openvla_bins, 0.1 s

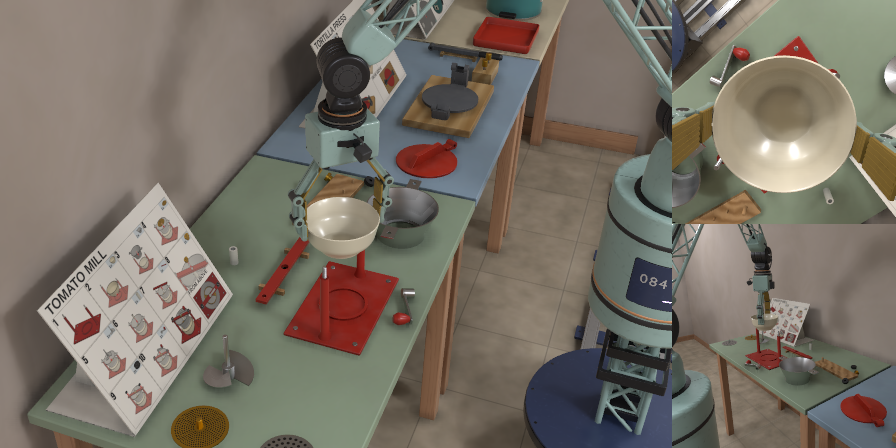R 10 0 1761, -1 82 58, -92 22 -32, 151. Base. Camera 1270, 0 -81 -59

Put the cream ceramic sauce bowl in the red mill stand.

129 141 142 129 125 127 203 128 128 128
